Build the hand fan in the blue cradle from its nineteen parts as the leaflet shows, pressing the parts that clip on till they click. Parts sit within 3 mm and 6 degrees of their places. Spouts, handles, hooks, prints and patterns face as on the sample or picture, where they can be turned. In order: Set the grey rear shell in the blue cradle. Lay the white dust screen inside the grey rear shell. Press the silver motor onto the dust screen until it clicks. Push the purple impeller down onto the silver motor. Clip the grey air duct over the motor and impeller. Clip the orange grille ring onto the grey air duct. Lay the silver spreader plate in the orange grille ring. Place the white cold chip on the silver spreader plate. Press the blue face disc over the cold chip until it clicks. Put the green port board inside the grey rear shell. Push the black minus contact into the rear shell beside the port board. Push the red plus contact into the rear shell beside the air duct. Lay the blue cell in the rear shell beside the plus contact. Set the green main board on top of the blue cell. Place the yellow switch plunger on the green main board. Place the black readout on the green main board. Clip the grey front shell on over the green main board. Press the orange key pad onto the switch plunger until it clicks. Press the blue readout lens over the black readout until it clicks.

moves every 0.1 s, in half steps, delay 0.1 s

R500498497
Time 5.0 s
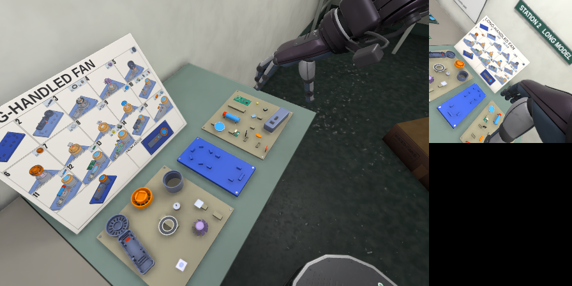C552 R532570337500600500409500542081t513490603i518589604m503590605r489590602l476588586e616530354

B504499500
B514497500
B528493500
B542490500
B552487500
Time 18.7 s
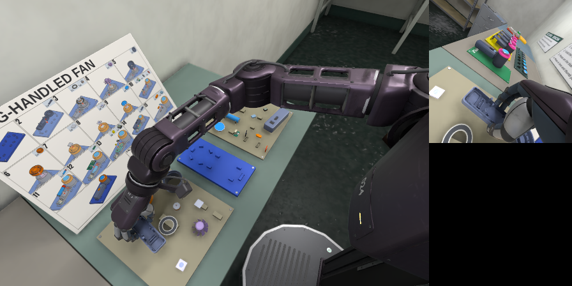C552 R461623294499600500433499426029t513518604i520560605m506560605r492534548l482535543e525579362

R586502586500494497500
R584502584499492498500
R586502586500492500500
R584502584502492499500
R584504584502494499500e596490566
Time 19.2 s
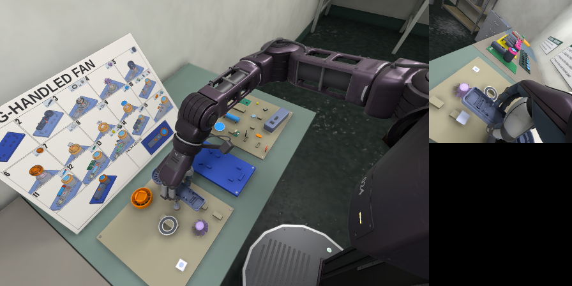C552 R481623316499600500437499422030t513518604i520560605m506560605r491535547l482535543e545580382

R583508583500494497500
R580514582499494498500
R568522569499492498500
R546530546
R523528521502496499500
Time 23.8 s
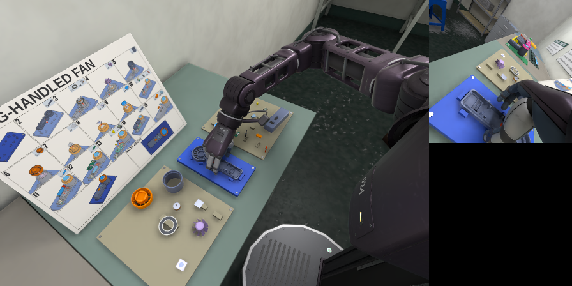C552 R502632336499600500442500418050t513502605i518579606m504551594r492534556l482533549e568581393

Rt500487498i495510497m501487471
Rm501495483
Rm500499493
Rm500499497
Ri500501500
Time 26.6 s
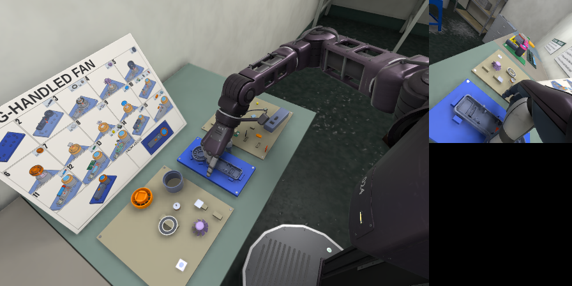C552 R498627333499600500439500421051t513495604i512581604m505537563r492534556l482533550e564580392

R428480406500514500500t500513488i500489488
R425486401500514500500t500507497i501498501m500500499r500500499
R424488400500514500500t500501497i500499498
R424488400500514500500t500501499i501497498
R425490401500512500500t500507497i501492495m500500498r500500498l500500498
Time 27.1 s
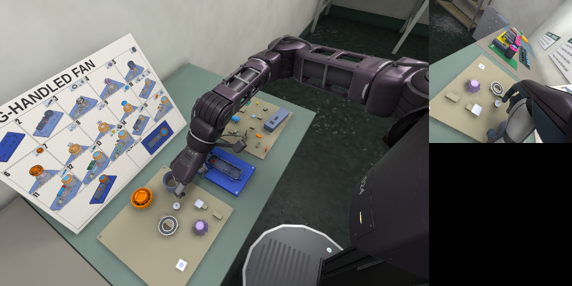C552 R480623309501600500430500428033t513508595i513569594m505537562r492534555l482533550e539580377

R430494408501512502500t500500498i500501498m500500501r500500501l500499500
R446504430500512503500t500499500i500500499m500500501r500500501l500500501
R468510457500510503500t500497498i499504500l500500501
R486510481
R498504494500502500500
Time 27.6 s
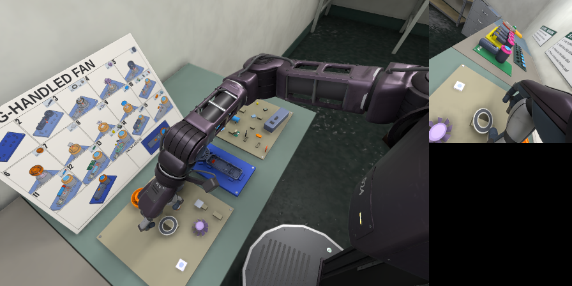C552 R468624295500600500424500434032t513509592i513570592m505537562r492533556l482533550e527582363

R502500499
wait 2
R500520500
R500542500e504518499
R500560500e506530495
R502560499e506528495
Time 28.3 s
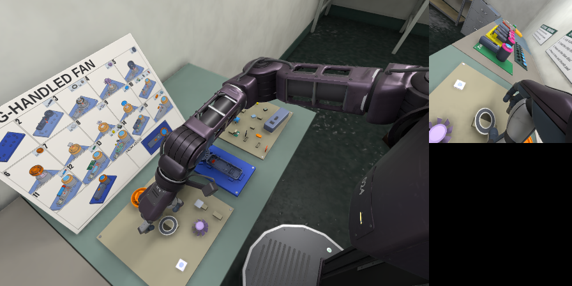C552 R468629295500600500424500435032t513508592i512570592m505537562r492533556l482533550e527585363

R502548499
R500530497
R500512497
hold
hold
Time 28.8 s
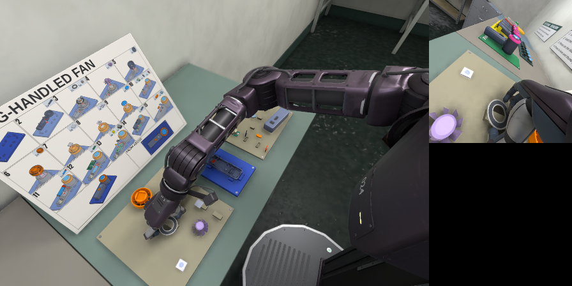C552 R468638295500600500424500435032t513508592i512570592m505537562r492533556l482533550e528589362

Rt500504499i501495499
Rt500505499
hold
Rt501505499i501495500
Rt500502499i500498499r500500499
Rt500504499i500496499m500500497r500500498l500500498
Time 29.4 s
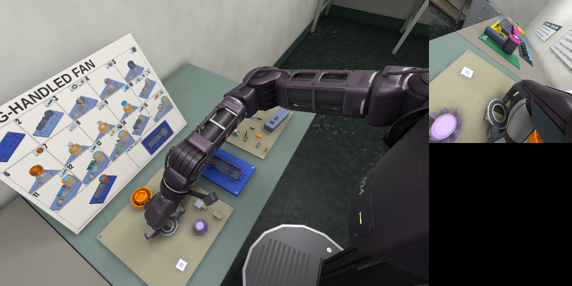C552 R468638295500600500424500435025t513513591i514565592m505537562r492533556l482533550e528589362

Rr500500497l501500498
Rt500504500i500496499l501500498
Rm500500497r500500498l501500498
Rr500500498
Rm500500497r500500498l500500498
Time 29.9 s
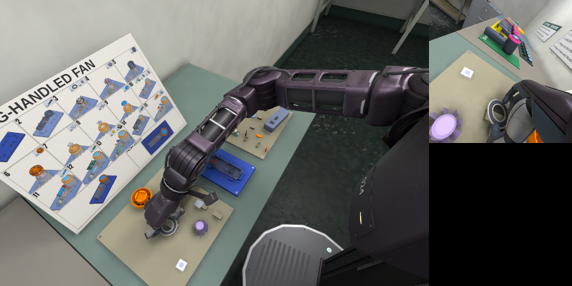C552 R468638295500600500424500435024t513514590i513565591m505537558r492533552l483533547e528589362

hold
R502496499i501495499m500500498r500501498l500500498
R502486499
R503470508
R509452523498500501500
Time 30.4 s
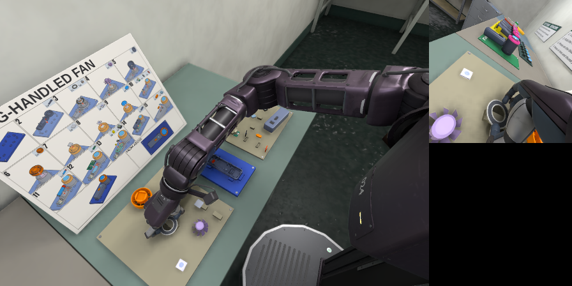C552 R469635295500600500424500435024t513514591i514565591m505537555r492534550l482533545e528587363

R520448550m500501499r500501499l500501499
R532456581498500501500
R539474603498500501500
R541488614
R541498614498500501500
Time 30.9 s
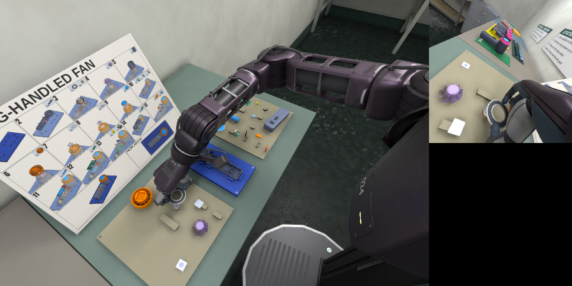C552 R476627315499600498424498435025t513514591i514564591m505538554r492535549l482534544e541582378

R543500615498500501500e590486565
R542500611e584484553
R541502609498500501500e586486546
R535510591
R523516562
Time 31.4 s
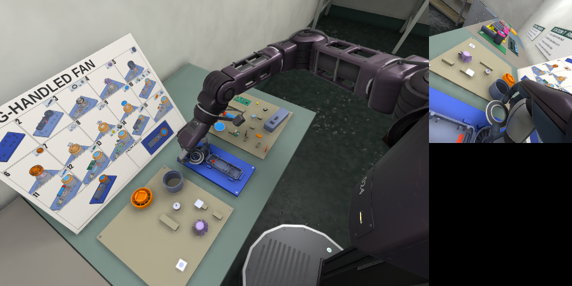C552 R485628343497600496424495435025t513514591i514564591m505538554r492535549l482534544e562580391

R513516531499500498500
R504510509
hold
hold
R499502498495500496500
R497504500488500491500
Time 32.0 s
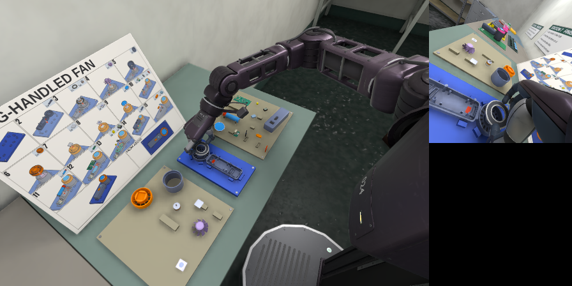C552 R487630347498600496424496435025t513514591i514564591m505538554r492535549l482534544e564581392

R497508500484500485500
R496510498484498485500
R499514498
R499518498
R500516497
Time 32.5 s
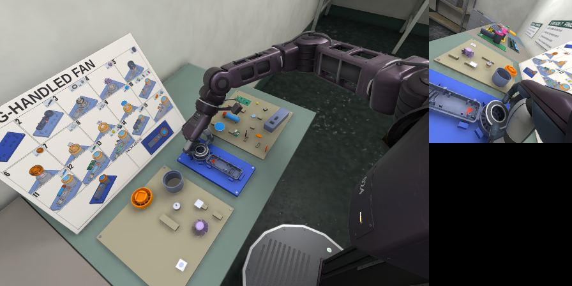C552 R487632347507599485424496435025t513514591i514564591m505538554r492535549l482534544e562583390

R500512497
R500506497
hold
hold
R502500499t501503499i500497499l500501500
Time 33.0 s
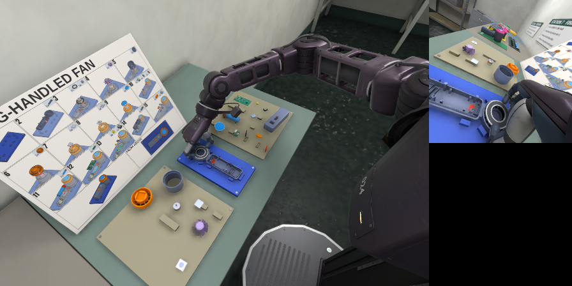C552 R487635347507599485424496435025t513514591i514564591m505538554r492535549l482534544e562584390

Rt500501500i500499500l500501500
Rt499499500i500501500l500499500
Rt499496500i500503500l500499500
Ri500504500
hold
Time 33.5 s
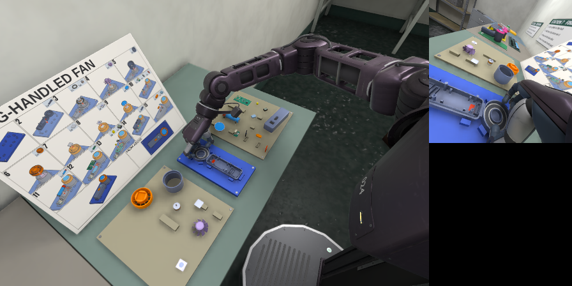C552 R487635347507599485424496435028t513511591i514567591m505538554r492535549l482534544e562584390

Rt500498501
Rt500497501
R500498497
R500488493t499497501
R497474482504496502500t500502500i500494500m500499508r500499507l501499506
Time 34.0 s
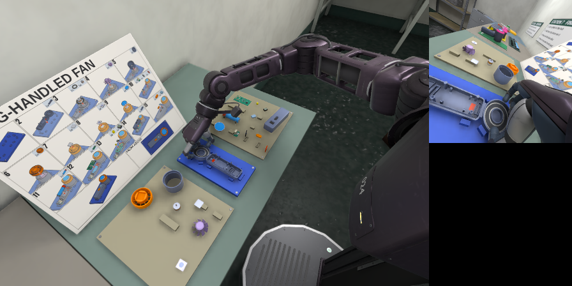C552 R487634347507599485424496435032t512509592i514569591m505538554r492535549l482534544e562584390

R487466455508494504500t501509499
R477468428509492506500t501504499i500497499m500499506r500499505
R468476407508492504500t500500499i500496500m500500502e438488473
R467482400508494504500t501502499i501495500e431486467
R466486396508494504500
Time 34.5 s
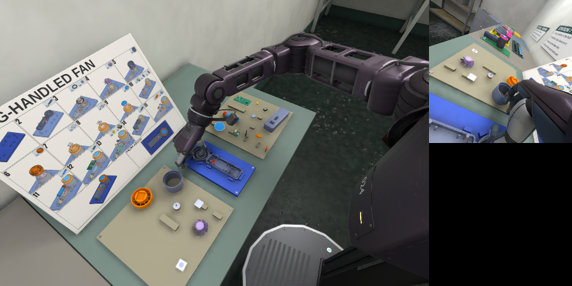C552 R481628330505600492428498430023t513513590i514561591m505537562r492534555l482533550e550581385

R467490398506494505500
R468492399506492505500t500503500
R472496409506494505500t500503500
R480502433506494505500
R489508461506494505500t500503499i500496499m500500499
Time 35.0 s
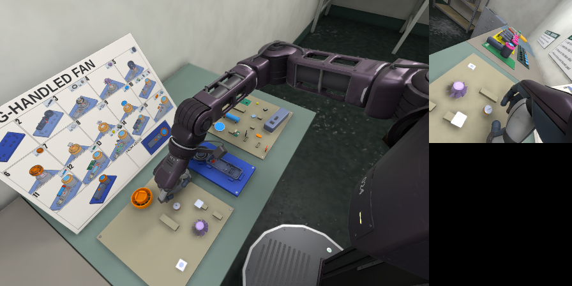C552 R473626308501600498432499426016t514519590i514559591m505537562r492534555l482533550e535581373

R497508485t500502500i499500500m500500501
Rt500503500i500497500m500500499
R500500497t500500501i500502501m500500501
hold
hold
R500516497
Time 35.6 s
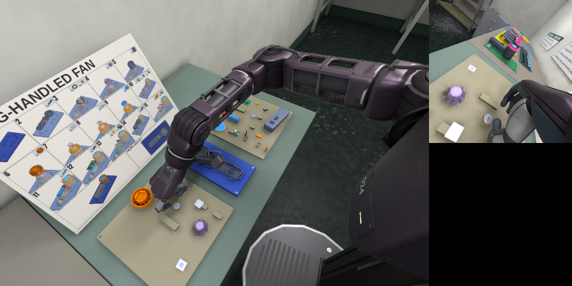C552 R473628306500600500434500425014t514521591i514558592m505536563r492534555l482533550e534581372

R500534497
R500546497
R500544497
R500534497
R502522499
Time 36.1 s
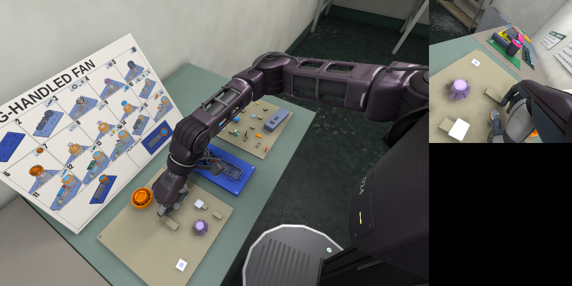C552 R473636306500600499434500425014t514521591i514559592m505537563r492534555l482533550e534586371

hold
hold
R499500498
Re497494500
R500500497
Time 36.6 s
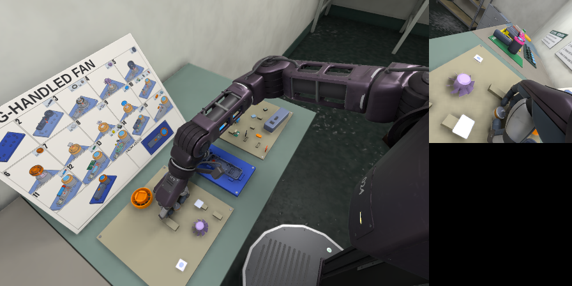C552 R472638306500600500434500425014t514521591i514559592m505537563r492534555l482533550e534587371

hold
hold
Rt500505500i500495500
hold
Rt501504500i501495500
Ri501495500
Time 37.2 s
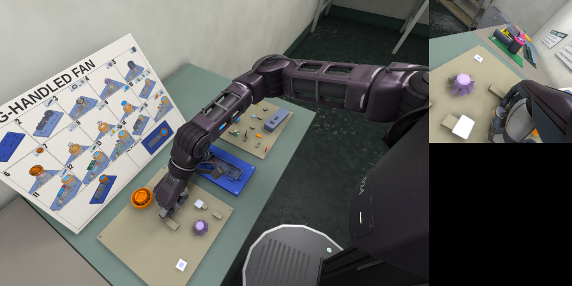C552 R473638306500600500434500425008t514524591i514555592m505536563r492534555l482533550e534586371

Ri501495500
Rt500499499i500498499m500500499
Rt500502498i500497498m500500498r500500498l500501499
Rt500505497i500496497m500500497l500500498
Rm500500497r500500497
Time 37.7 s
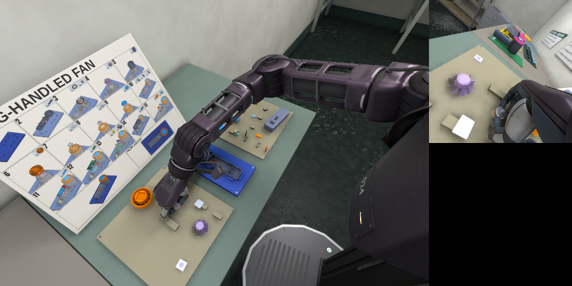C552 R473638306500600500434500425007t515524590i515552591m505537561r492534554l482533549e534586371

Rt500506499i501494498m500500497l501500498
Rm500500497r500500498l501501498
Rr500500498
Rm500500497r500500498l500500498
R500498497
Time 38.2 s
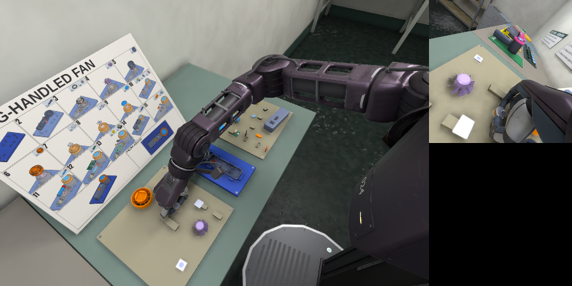C552 R473638306500600500434500425006t514525590i515551592m505537556r492534551l483534546e534586371

R500492497t501506498i501494497m500500498r500500498l500500498
R502482499m500500498
R504462505
R506448515m500501498r499501499l500501499
R514444537
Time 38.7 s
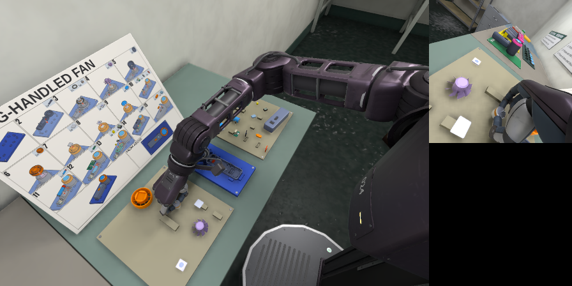C552 R473632308500600500434500425006t514525591i515551592m505537553r492534549l482534544e535583372

R523452562
R530468582
R534484594r500501499l500501499
R537496597e570488551
R537500597e572488547
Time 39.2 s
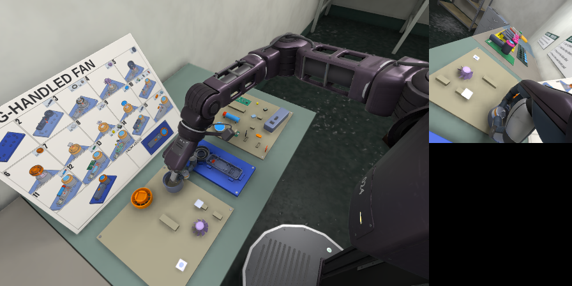C552 R480625328500600499434499425007t514525591i515551592m505538552r491535547l482535543e548579385

R534506594
R531510586501500502500
R523514562
R513516535
R504512512
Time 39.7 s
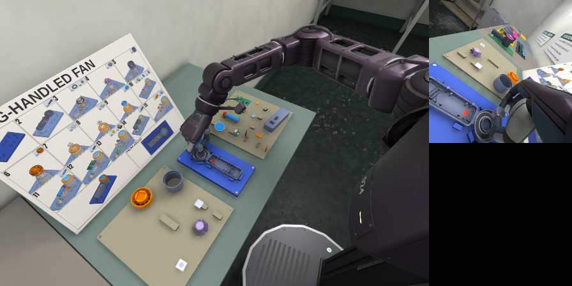C552 R487628346499600500434499425007t514525591i515551592m505538552r491535547l482535543e561579391

R501504502
hold
hold
R500514497500500503500
R499528498502500506500
R500532500502500506500
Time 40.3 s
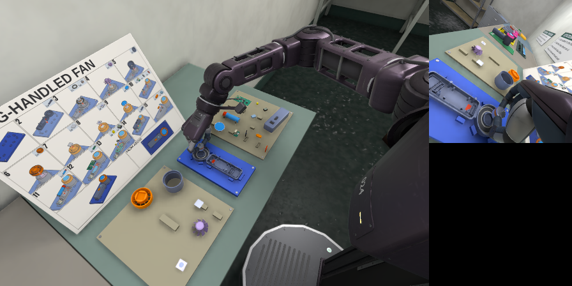C552 R487630346498600500434498425007t514525591i515551592m505538552r491535547l482535543e562581391

R500524500
R500516497
R500512497
R500506497
hold
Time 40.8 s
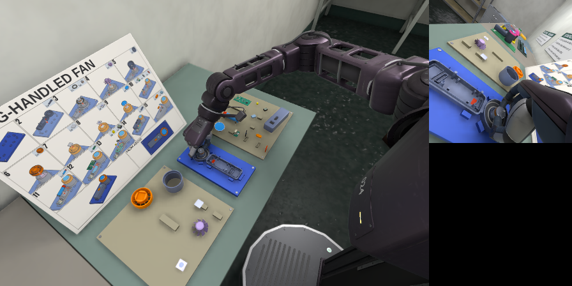C552 R486635347496600500434497425007t514525591i515551592m505538552r491535547l482535543e562583391

hold
Rt500504498i501495497r500501500
Rt500501499i500498499
Rt500499500i500501500r500499500
Rt500496501i500503500r500499500
Rt500495501i500504500
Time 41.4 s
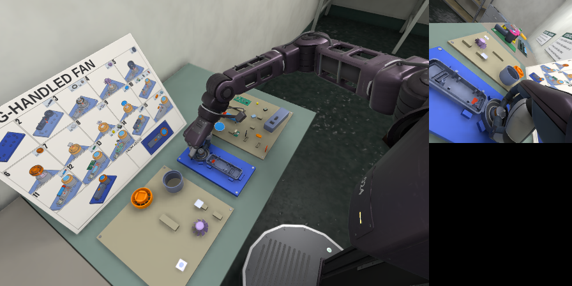C552 R486635347496600500434497425008t514524591i515553592m505538552r492535547l482535543e562583391

hold
Rt500500499i499503500m500499504r500500502l500499503
hold
R500498497r500499502l500499502
R500488497500500497500m500500504r500498503l501499502
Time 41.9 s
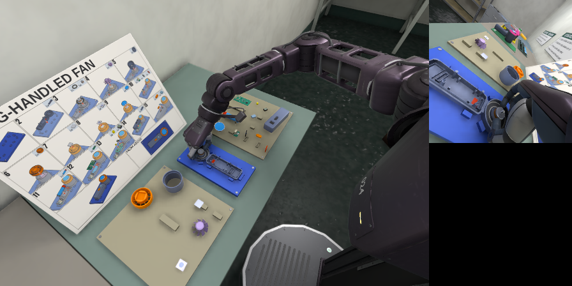C552 R486635347496600500434497425013t514521590i514557592m505537556r492535549l482534545e562583391

R499478498499500496500t501505500i501495500m500500506r500499506l501499505
R499474498500500493500
R500476500t500504500
R500484500
Rt500498500i500498499
